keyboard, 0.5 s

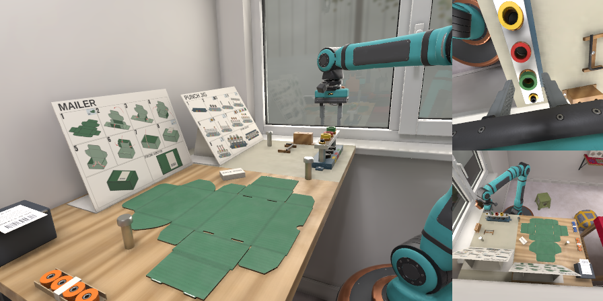R 380 203 1032, 0 100 0, -87 0 50, 47. Camera 331, -2 27 96, 100 7 0

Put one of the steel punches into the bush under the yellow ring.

> a64 r5 s100 z7
